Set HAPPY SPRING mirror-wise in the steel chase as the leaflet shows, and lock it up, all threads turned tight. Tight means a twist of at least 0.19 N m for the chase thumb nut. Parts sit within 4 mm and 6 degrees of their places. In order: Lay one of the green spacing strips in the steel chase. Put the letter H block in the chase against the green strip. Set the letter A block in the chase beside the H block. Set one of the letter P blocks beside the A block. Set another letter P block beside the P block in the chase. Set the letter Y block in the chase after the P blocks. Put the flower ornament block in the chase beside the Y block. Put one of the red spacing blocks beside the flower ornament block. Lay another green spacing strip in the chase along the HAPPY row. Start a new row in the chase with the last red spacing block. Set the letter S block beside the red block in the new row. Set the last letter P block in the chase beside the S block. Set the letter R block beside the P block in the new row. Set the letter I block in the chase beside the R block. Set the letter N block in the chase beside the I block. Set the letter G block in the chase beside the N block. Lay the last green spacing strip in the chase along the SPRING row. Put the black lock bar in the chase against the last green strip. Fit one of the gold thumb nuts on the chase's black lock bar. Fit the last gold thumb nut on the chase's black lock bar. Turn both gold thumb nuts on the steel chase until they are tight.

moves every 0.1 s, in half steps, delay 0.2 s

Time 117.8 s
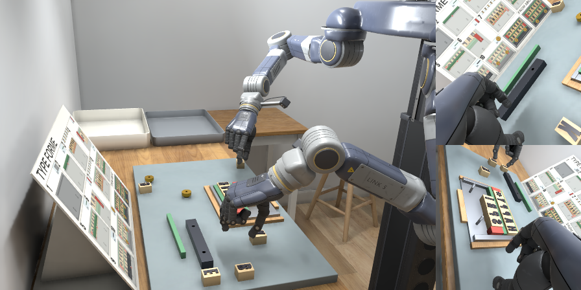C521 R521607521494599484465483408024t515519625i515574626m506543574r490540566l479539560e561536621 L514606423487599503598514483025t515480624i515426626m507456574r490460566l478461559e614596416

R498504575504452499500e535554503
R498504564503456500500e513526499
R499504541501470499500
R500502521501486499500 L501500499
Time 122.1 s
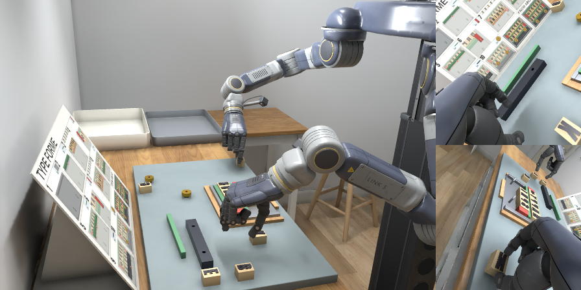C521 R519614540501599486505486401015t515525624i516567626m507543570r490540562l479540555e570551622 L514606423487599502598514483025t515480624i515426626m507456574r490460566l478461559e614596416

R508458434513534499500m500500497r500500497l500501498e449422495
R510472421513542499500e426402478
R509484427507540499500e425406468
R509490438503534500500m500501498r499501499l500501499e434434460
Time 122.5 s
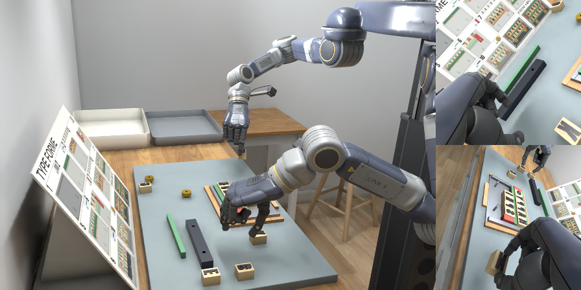C521 R520604530499600494486494401015t515525624i516567626m507544566r491540558l479540553e565540623 L514606423487599502598514483025t515480624i515426626m507456574r490460566l478461559e614596416

R510492442501532499500e445482463
R512494441501532499500e452538468
R509496430500538500500m500501499r500501499l500501499e454600461
R507496418499548501500e446626441
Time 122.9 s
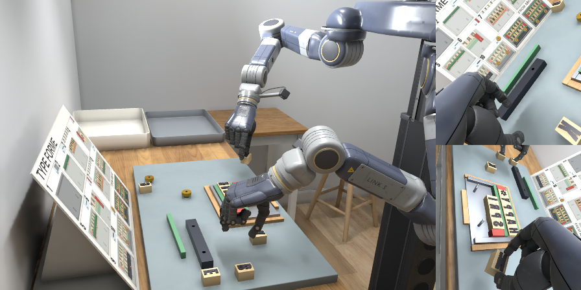C521 R522602516499600497461497408016t515525624i516567626m507544563r490541557l478541552e550526615 L514606423487599502598514483025t515480624i515426626m507456574r490460566l478461559e614596416

R507498410497554506500e434616406
R510502394492562510500r500502499e426610365
R513506383489568515500e438616324
R517514385488566519500
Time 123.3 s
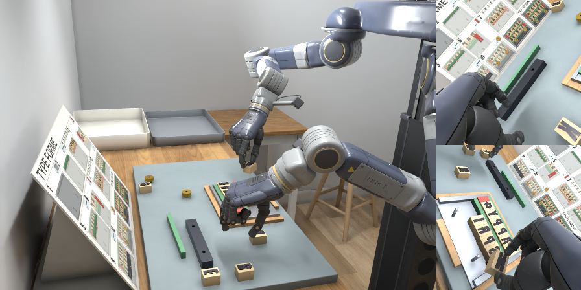C521 R523602501498600497436496423016t515525624i516567626m507545563r490542556l478542551e538548602 L514606423487599502598514483025t515480624i515426626m507456574r490460566l478461559e614596416

R518520395487560525500e497586314
R515520424492546521500e514560361
R512518457495528515500e514530412
R505512482498514510500
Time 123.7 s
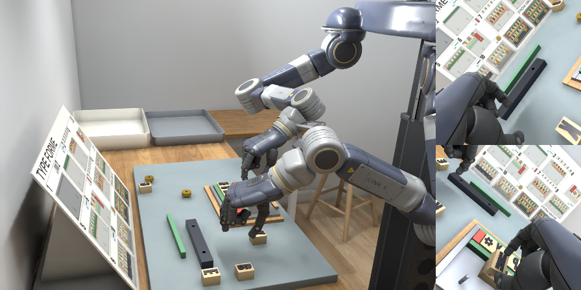C521 R526605474480598492408478466016t515525624i516567626m507545563r490543556l478542551e530570563 L514606423487599502598514483025t515480624i515426626m507456574r490460566l478461559e614596416

R502504496500504503500
hold
hold
hold
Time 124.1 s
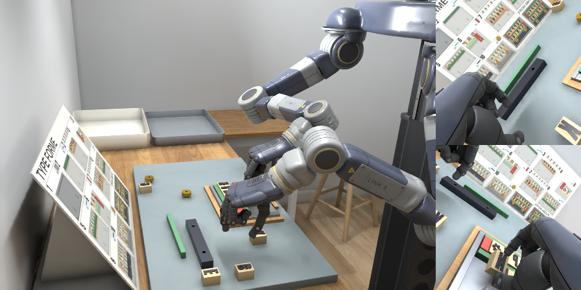C521 R526607470474596493407473475016t515525624i516567626m507545563r490543556l478542551e532574551 L514606423487599503598514483025t515480624i515426626m507456574r490460566l478461559e614596416

hold
R501498504
R501500504
hold
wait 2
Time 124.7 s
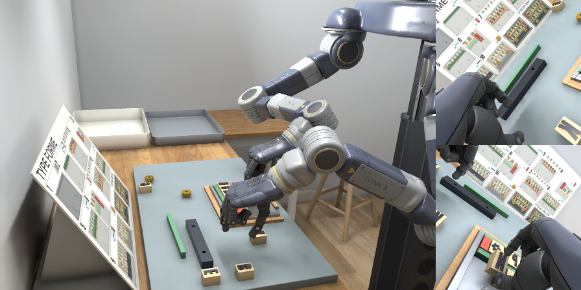C521 R526607470474596493407473475016t515525624i516567626m507545563r490543556l478542551e532574551 L514606423487599503598514483025t515480624i515426626m507456574r490460566l478461559e614596416

R501506504
R501514507499502501500
R500520506
R498522504t502514497
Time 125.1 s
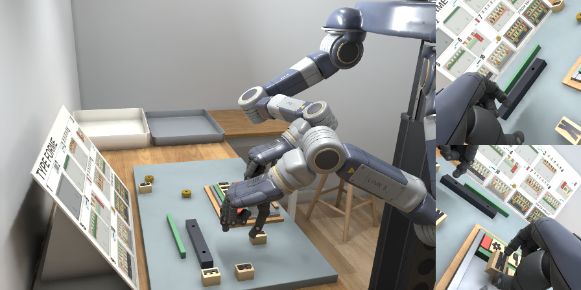C521 R526608470474596493407473475016t515525624i516567626m507545563r490543556l478542551e533575552 L514606423487599503598514483025t515480624i515426626m507456574r490460566l478461559e614596416

R498520504
R498516504
R498510504
R500506506
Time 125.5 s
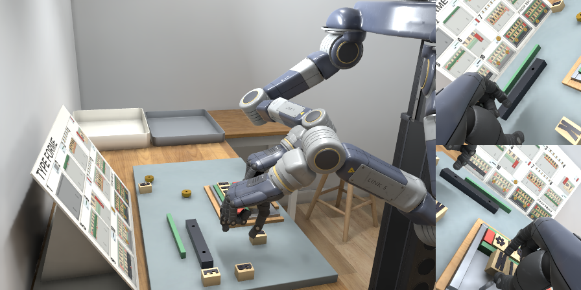C521 R526613471474596493407473476016t516525624i516567626m507545563r490543556l478542551e534576553 L514606423487599503598514483025t515480624i515426626m507456574r490460566l478461559e614596416

hold
R501500501
R501500501
hold
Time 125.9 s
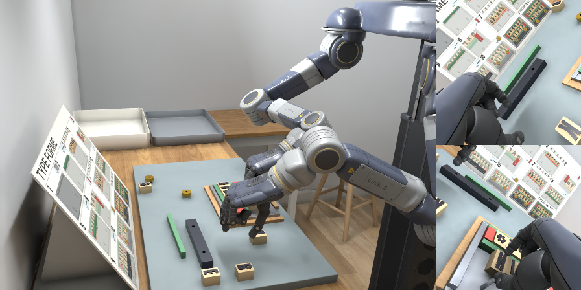C521 R525614471474596493407473476016t516526624i516567626m507545563r490543556l478542551e534577554 L514606423487599503598514483025t515480624i515426626m507456574r490460566l478461559e614596416

hold
R501498501t501507499i501493499
R501496501t500499500i500499500
R501494501t500498500i500501500
R501492501t500497500i500503500
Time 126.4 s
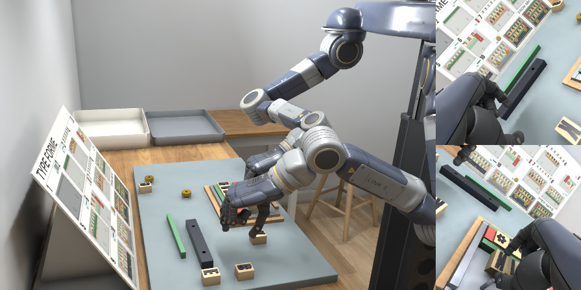C521 R525614471474596493407473476017t516525625i516568626m507545563r490543556l478542551e534577554 L514606423487599503598514483025t515480624i515426626m507456574r490460566l478461559e614596416

R501488501t500497500i500504500
R501482501t500496500i500505500m500499503r500499502l500499501
R501476501t500497500m500499506r500496503l501498505e492488494
R500472503r500499505l500498503e490484495
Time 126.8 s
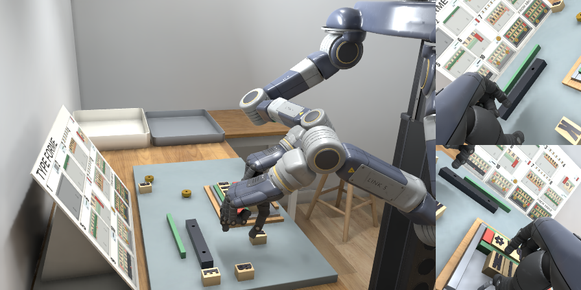C521 R525612471474596493407473476021t516522625i516571626m507545563r490543556l478542551e534577554 L514606423487599503598514483025t515480624i515426626m507456574r490460566l478461559e614596416

R487478506500500497500t499500500m500500506r500499503l501498506
R467486511502498493500m500500505r500501505
R434492522503496489500m500499505l501499504
R404494530504494486500r500501503e487472560
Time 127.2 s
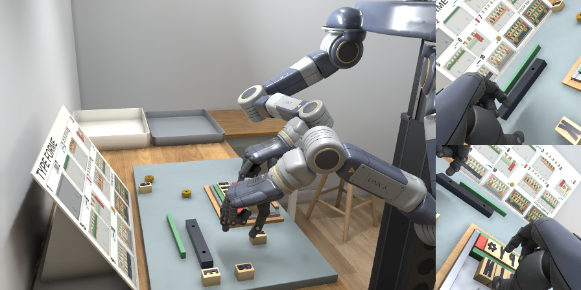C521 R524607472475596493407474476025t516519625i515574626m507544569r490541560l478540555e532574554 L514606423487599503598514483025t515480624i515426626m507456574r490460566l478461559e614596416

R386496535504494483500r500500502l500500501e487466560
R379496539505494482500e489466550
R376496539507494481500e488464535
R375496537505494482500r500499501e485462519
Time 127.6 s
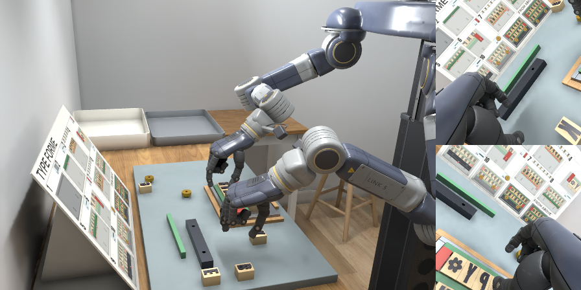C521 R502606478487599496405486471024t515520625i515574626m507543574r490541565l479539559e530569566 L514606423487599503598514483025t515480624i515426626m507456574r490460566l478461559e614596416

R375496537505494482500e483462505
R376498539505494482500e481466485
R383500535507494483500e480466469
R396504531506494486500e480468456
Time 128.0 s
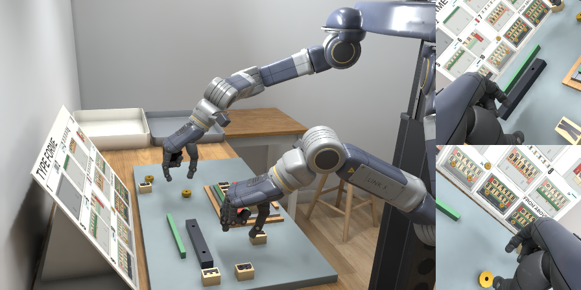C521 R474606487502600501406502466024t515520625i515574626m507543574r490540566l479539559e527561570 L514606423487599502598514483025t515480624i515426626m507456574r490460566l478461559e614596416

R425506522505496490500
R455506513503498494500
R483504508
R498500504500500500500
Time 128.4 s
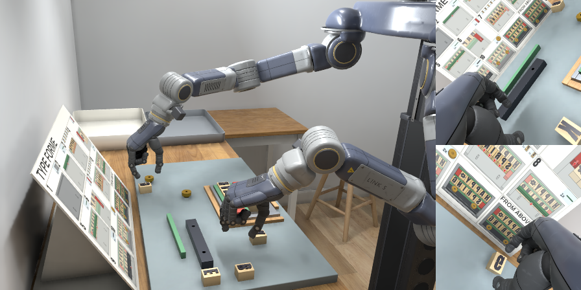C521 R455607493512599505408513463024t515520625i515574626m507543574r490540566l479539559e523554562 L514606423487599502598514483025t515480624i515426626m507456574r490460566l478461559e614596416

R503500500
R503500500
hold
hold
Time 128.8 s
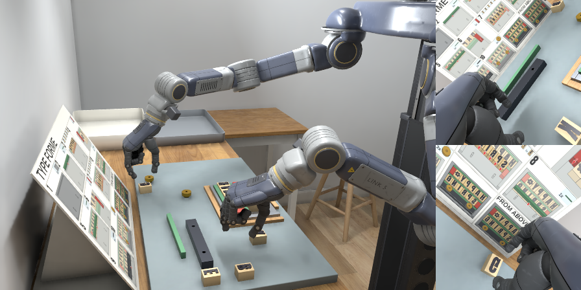C521 R453607493513599505408514463024t515520625i515574626m507543574r490540566l479539559e522553560 L514606423487599502598514483025t515480624i515426626m507456574r490460566l478461559e614596416

R503510500
R503522500
R503530500
R503528500
R503522500
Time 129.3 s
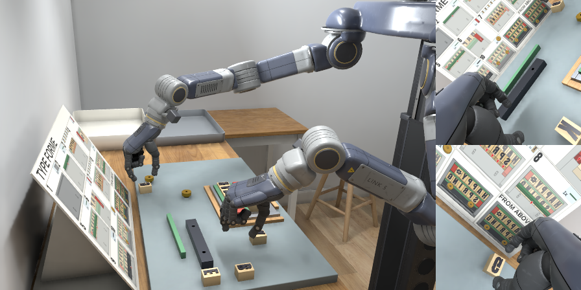C521 R453610493513599505408514463024t515520625i515574626m507543574r490540566l479539559e523555560 L514606423487599502598514483025t515480624i515426626m507456574r490460566l478461559e614596416

R503516503
R501508501
R501504501
hold
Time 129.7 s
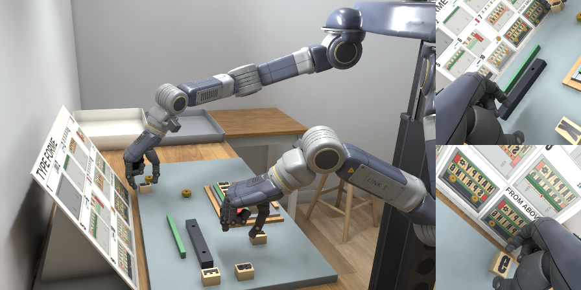C521 R453615493513599505408514463024t515520625i515574626m507543574r490540566l479539559e523557559 L514606423487599502598514483025t515480624i515426626m507456574r490460566l478461559e614596416

hold
hold
Rt500506500i499494500
hold
Rt500506500i500493500
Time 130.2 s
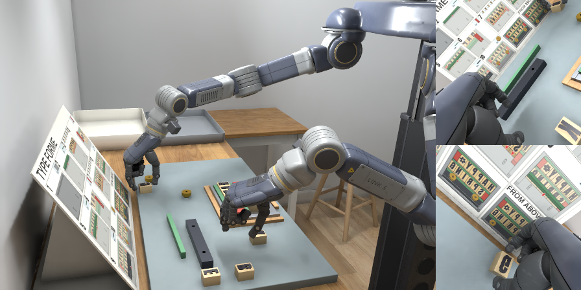C521 R453616493513599505408514463024t515520625i515574626m507543574r490540566l479539559e524557559 L514606423487599502598514483025t515480624i515426626m507456574r490460566l478461559e614596416

Rt500505500i500492500
Rt500504499i501494499
Rt501509498i502490497m500500498r500500498l500501498
Rt501514496i502486495m500500497r500500497l501500497
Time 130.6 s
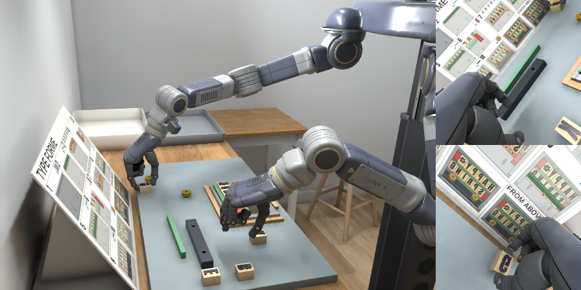C521 R453616493513599505408514463017t515524625i515569627m507543574r490540566l479539559e524557559 L514606423487599502598514483025t515480624i515426626m507456574r490460566l478461559e614596416

Rt501515496m500500497l501500497
R501492501t501515496i501486496m500500497r500500497l501501498
R501484501m500500497r500500497l501500498
R506470500500496500500m500500497l500500498
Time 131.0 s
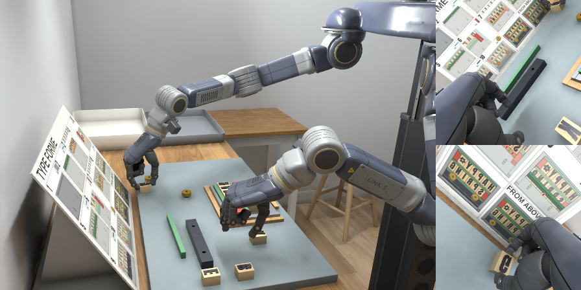C521 R453616493513599505408514463015t515525624i515567625m507543571r490540563l479539556e524557559 L514606423487599502598514483025t515480624i515426626m507456574r490460566l478461559e614596416

R510454499500492500500m500500497r500500497l500500498e493478507
R519452494501480499500e495478510
R535466488501462499500m500500497r500501497l500501498e498490513
R551482481503444497500
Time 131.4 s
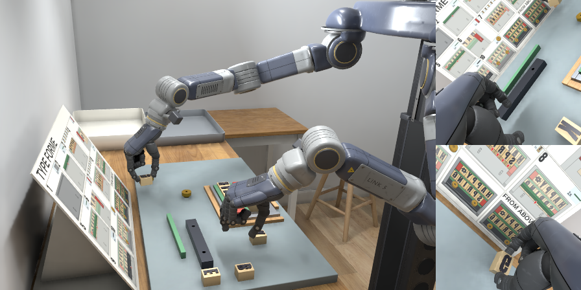C521 R454609492513599506410514459015t515525624i515568625m507543567r491540560l479540554e523555560 L514606423487599503598514483025t515480624i515426626m507456574r490460566l478461559e614596416

R564494475502430496500
R571498471503422494500m500501498r499501499l500501499
R572500473504420496500
R574500471504420499500e498500486
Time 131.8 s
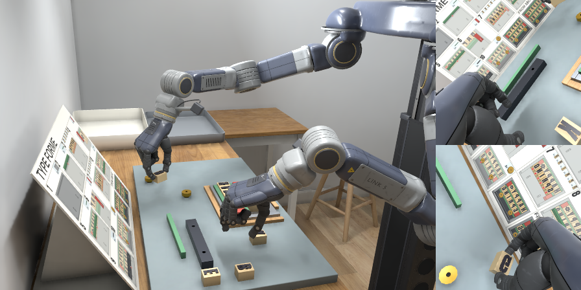C521 R466606488511599513437517424015t515525624i515568625m507543565r491541557l479541552e523555563 L514606423487599503598514483025t515480624i515426626m507456574r490460566l478461559e614596416

R572500473504420499500m500501499r500501499l500501499
R572498473504420499500
R574500474504420499500
R574500474506420500500
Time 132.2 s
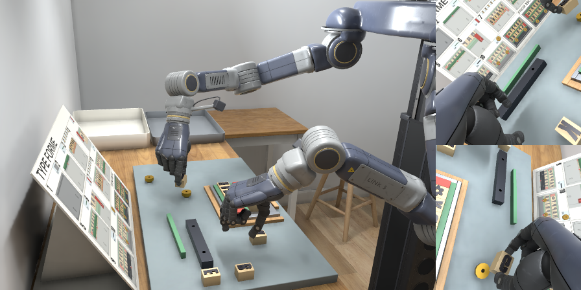C521 R481606482501598521492521402016t515525624i515568625m507545563r490542556l478542551e523556561 L514606423487599502598514483025t515480624i515426626m507456574r490460566l478461559e614596416

R574498474506420500500e495490459
R574498474504422502500e495486459
R572498475504422502500e499490457
R573498477503420503500e500492452
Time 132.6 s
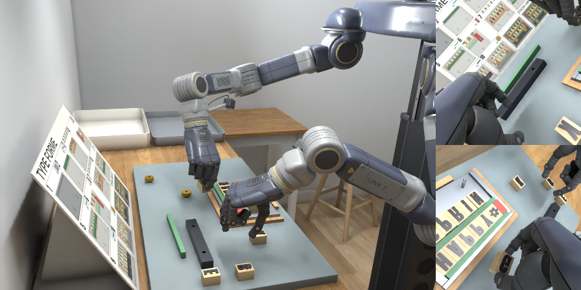C521 R496606476487597521549524416016t515525624i515568625m507545563r490542556l478542551e523555554 L514606423487599503598514483025t515480624i515426626m507456574r490460566l478461559e614596416

R573500477504420504500e502492455
R573500477504422504500e504492451
R571498477503422503500e507492454
R568500479500424503500e506492456
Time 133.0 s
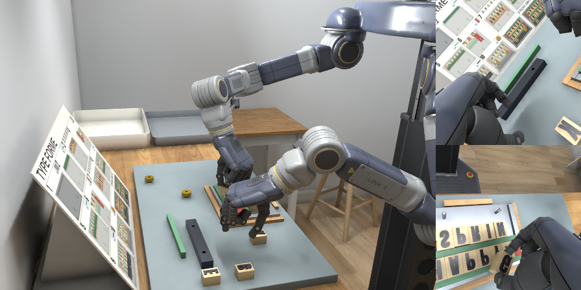C521 R510606471476596513584528453016t515525624i515568625m507545563r490542556l478542551e523553545 L514606423487599503598514483025t515480624i515426626m507456574r490460566l478461559e614596416

R563504481500430503500
R550506487500444503500
R533506492500462503500
R519506497501480501500
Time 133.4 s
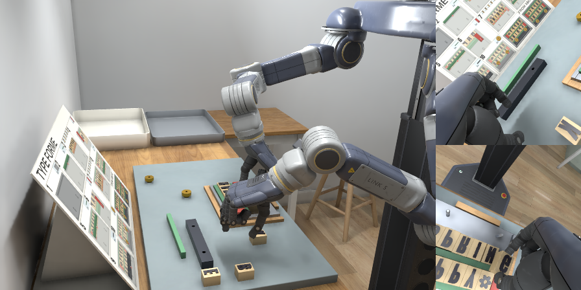C521 R526606464469595496594531512016t515525624i515568625m507545563r490542556l478542551e524552535 L514606423487599503598514483025t515480624i515426626m507456574r490460566l478461559e614596416

R508502500500492500500
hold
hold
hold
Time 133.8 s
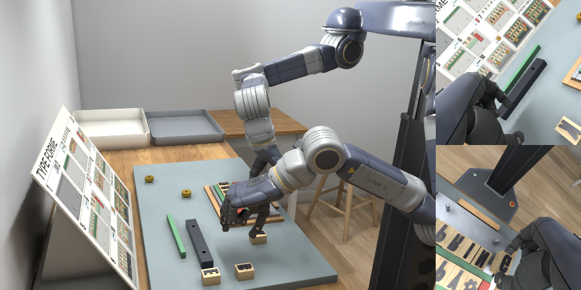C521 R529607463469595492592532525016t515525624i515568625m507545563r490542556l478542551e525552532 L514606423487599503598514483025t515480624i515426626m507456574r490460566l478461559e614596416

R500508500
R499516499501500499500
R499516501
R498512504
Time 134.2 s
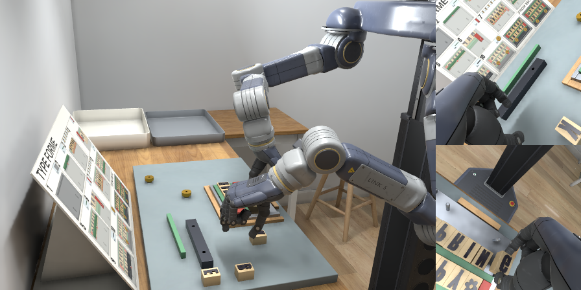C521 R529608463469595492592532524016t515525624i515568625m507545563r490542556l478542551e525553532 L514606423487599503598514483025t515480624i515426626m507456574r490460566l478461559e614596416

R498506510
R497502511
R500500506
R501502501
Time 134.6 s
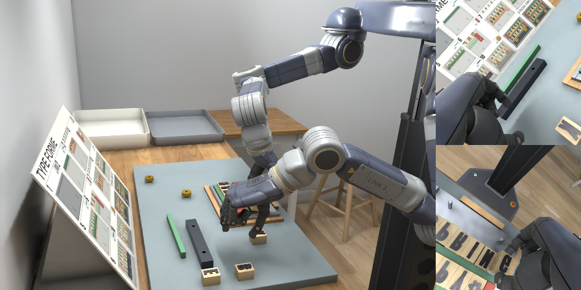C521 R528611464470595493592531525016t515525624i515568625m507545563r490542556l478542551e526554532 L514606423487599503598514483025t515480624i515426626m507456574r490460566l478461559e614596416

R501506499
R501510501
R501512501
R500512503
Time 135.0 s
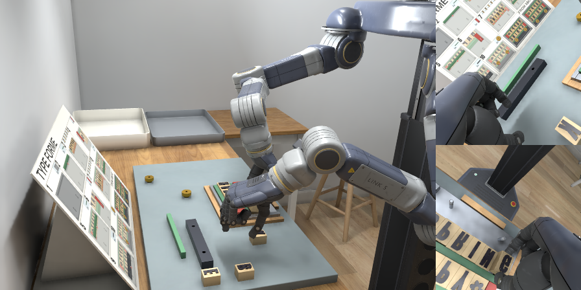C521 R528612464470595493592531525016t515525624i515568625m507545563r490542556l478542551e526554532 L514606423487599503598514483025t515480624i515426626m507456574r490460566l478461559e614596416

hold
R503502503
hold
hold
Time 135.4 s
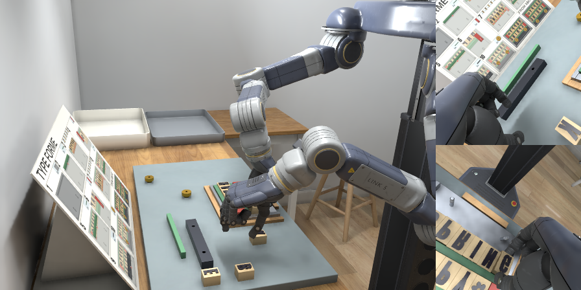C521 R528614464470595493592531525016t515525624i515568625m507545563r490542556l478542551e526556532 L514606423487599503598514483025t515480624i515426626m507456574r490460566l478461559e614596416

Rt501511498i502489498r500501500
R501496501t500504499i500496499r500501500
R501494501t500499500i500501500r500499500
R501492501t500498500i500502500r500499500e497490500
R503488503t500497500i500503500
R501482504t500496500i500504500
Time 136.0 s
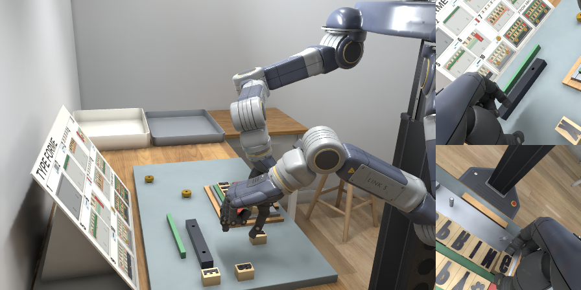C521 R528614464470595493592531525018t515524624i514569626m507545563r490542556l478542551e526555532 L514606423487599503598514483025t515480624i515426626m507456574r490460566l478461559e614596416

R500476503m500499505r500500503l500498503
R499472501500502500500m500498507r500499503l500499503
R497476500500510500500m499499508r500499507l501498505
R490486498500520497500m499500506l500499502
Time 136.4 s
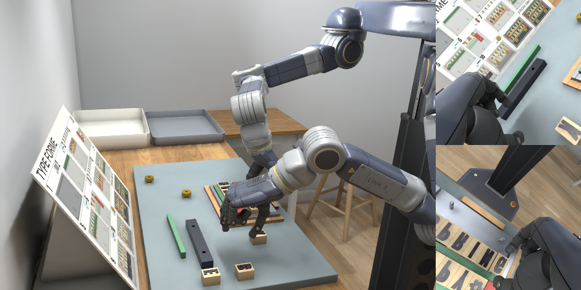C521 R528610464470595493592531525024t515520624i514573626m507544565r490542558l478541552e525553532 L514606423487599503598514483025t515480624i515426626m507456574r490460566l478461559e614596416

R476490497500540494500m500500504l500500502
R465492494500558492500m500500502r500500502l501499503
R458496492498570489500m500500502r500500502e496502514
R455498492496576490500l501499503e495502521
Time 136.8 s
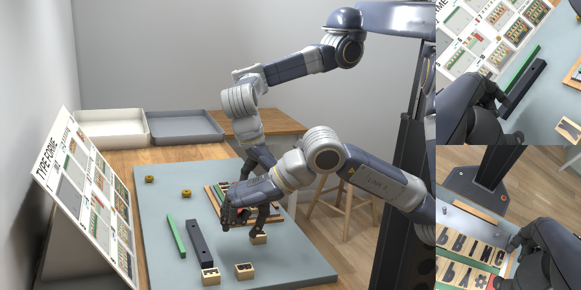C521 R524606463472596500596528503024t515520624i515574626m506543573r490541563l478540556e525552533 L514606423487599503598514483025t515480624i515426626m507456574r490460566l478461559e614596416

R451498493495578491500r500500502l500500502e496508525
R451498493493580490500e497514530
R454498493492580491500e498516534
R454498493490578492500e499518538
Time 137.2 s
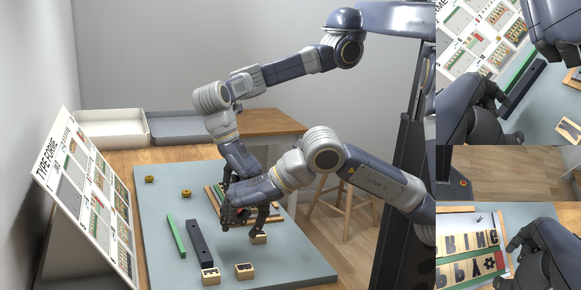C521 R515606461482598510587521456024t515520624i515574626m506543574r490541566l479539559e524553537 L514606423487599503598514483025t515480624i515426626m507456574r490460566l478461559e614596416

R452498495489578494500e501518543
R453498496489580497500
R453498496487580498500
R455500495489578499500
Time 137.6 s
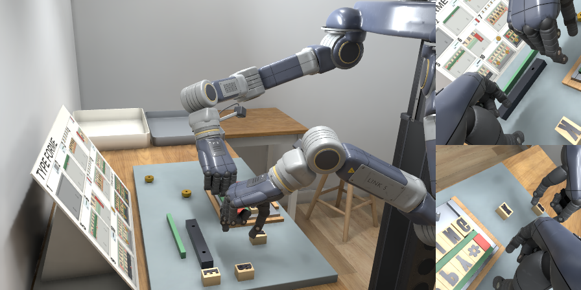C521 R503606459496599510540511409024t515520624i515574626m506543574r490541566l479539560e524557545 L514606423487599503598514483025t515480624i515426626m507456574r490460566l478461559e614596416

R455498495487578501500e504512531
R456498496487580504500e503506527
R456498496488580505500e502504514
R458498492488580505500e501504499
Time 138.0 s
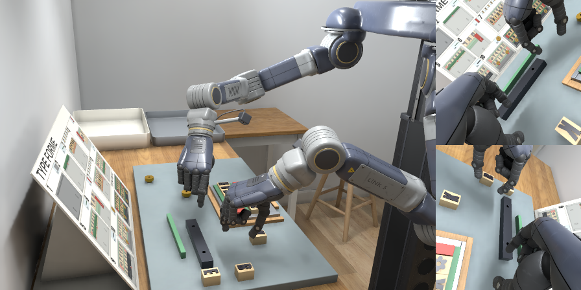C521 R493606458501600502481502402024t515520624i515574626m506543574r490541566l479539560e525561553 L514606423487599503598514483025t515480624i515426626m507456574r490460566l478461559e614596416

R458500492490580507500
R459500494492578510500
R462500494494574511500
R465498494495566510500
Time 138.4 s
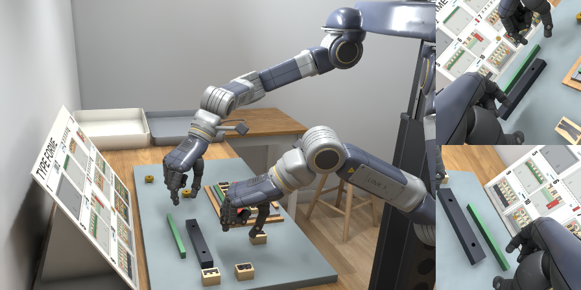C521 R483606456496600495429493430024t515520624i515574626m506543574r490541566l479539560e525562554 L514606423487599502598514483025t515480624i515426626m507456574r490460566l478461559e614596416

R475498496498550507500
R486498499500532506500
R496500501500514503500
hold
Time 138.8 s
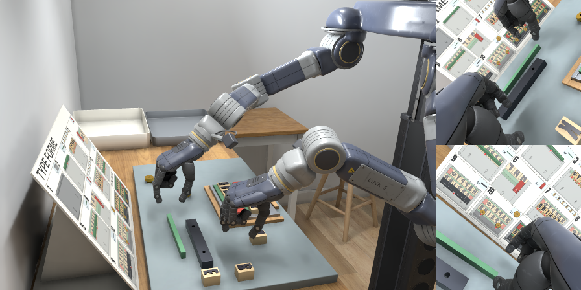C521 R475606454488599495407487466024t515520624i515574626m506543574r490541566l479539560e527563544 L514606423487599503598514483025t515480624i515426626m507456574r490460566l478461559e614596416

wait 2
R501498501
Rt500497501i501505501m500500505
Rt500487501i500515501m499505522
Rt500476500i503523500m498528543
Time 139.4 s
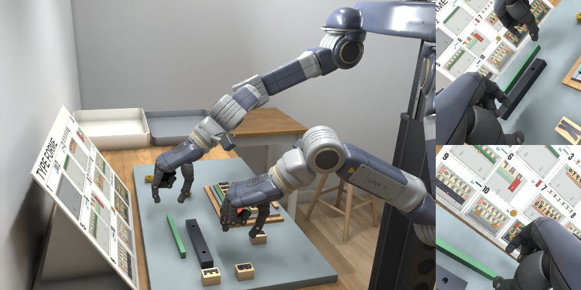C521 R475606454487599496406486470024t515520624i515574626m506543574r490541566l479539560e527563542 L514606423487599503598514483025t515480624i515426626m507456574r490460566l478461559e614596416

Rt501474498i507525498m497551544
Rt501480497i506514498m501556527
Ri506509498m502533508
Rm503518500
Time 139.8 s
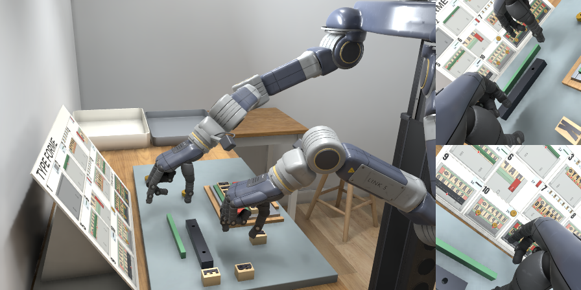C521 R475606454487599496406486470057t515503626i516593627m504557609r490541566l479539560e527563542 L514606423487599503598514483025t515480624i515426626m507456574r490460566l478461559e614596416

hold
hold
R501502501t499513502i500492502m500490500
R503506503t499518501i500488501m500488500e499496499
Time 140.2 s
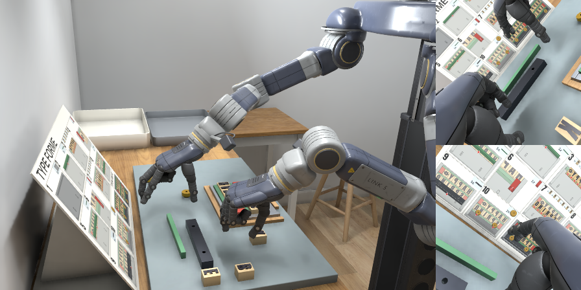C521 R475606454487599496406486470096t516488623i524606624m506605625r490541566l479539560e527563542 L514606423487599503598514483025t515480624i515426626m507456574r490460566l478461559e614596416

R503508503t500516501i500487501m500488500
R500506503t500512500i500490500m500488500
R501506501t500514500i500489500m500488500
R503506503t500515500i500489500m500488500
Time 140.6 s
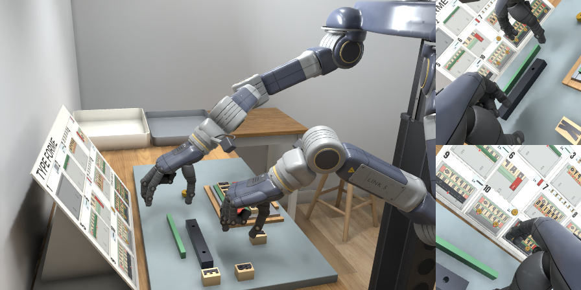C521 R475607454487599496406486470079t515502624i523596626m507596625r490541566l479539560e527562542 L514606423487599503598514483025t515480624i515426626m507456574r490460566l478461559e614596416

R503506503t500513500i500490500m500488500
R500508503t500509500i500489500m500488500
R501512501t500508500i500488500m500488500
R503518503t500507500i500487500m500488500
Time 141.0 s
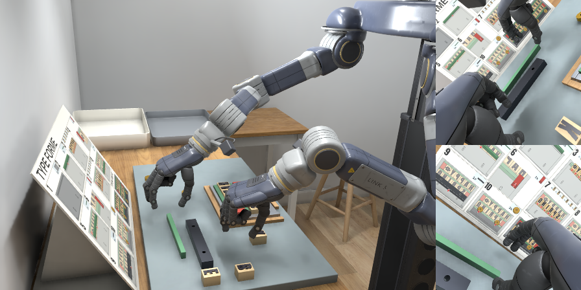C521 R475609454487599496406486470049t515518624i524583626m507582625r490541566l479539560e527563542 L514606423487599503598514483025t515480624i515426626m507456574r490460566l478461559e614596416

R503524503t500503500i500494500m500495500
R501526501t500503500i500494500m500496500
R501522501t500503499i500497499m500498499r500500499l500500499
R503516503t500501500m500498500l501500500
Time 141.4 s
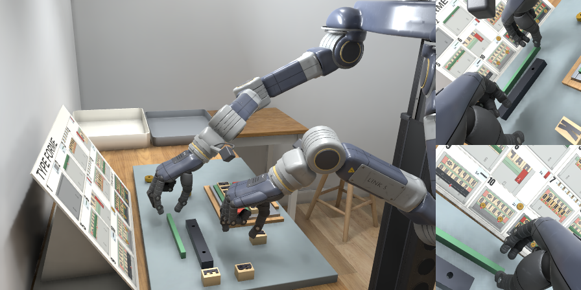C521 R475613455487599496406486470024t515528625i524567626m507566625r490541566l479539560e528565542 L514606423487599503598514483025t515480624i515426626m507456574r490460566l478461559e614596416

R501510501i500499500l501500500
R501504501l500500501
hold
hold
